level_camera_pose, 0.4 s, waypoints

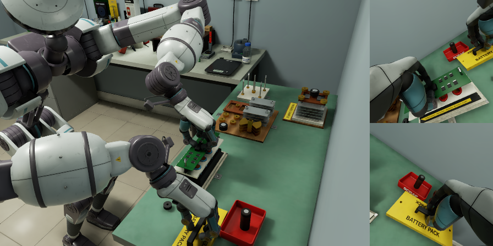R 2 624 468, 0 100 0, 89 0 -47, 19, tips 21 39 154, 33 79 155, 9 78 155. L 23 577 738, 5 100 -1, -91 5 41, 4, tips 24 -40 133, 27 -73 135, 9 -56 79. Base. Camera 674, -3 54 84, 100 5 0
R500656367500600500589500453019t500500500i500500500m500500500 L506644434505600499409505541004t500500500i500500500m500500500 B500500500

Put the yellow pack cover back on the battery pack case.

R500656367500600500589500453011t500500499i500489500m500492500 L506644434505600499409505541010t501506500i500494500m500501501
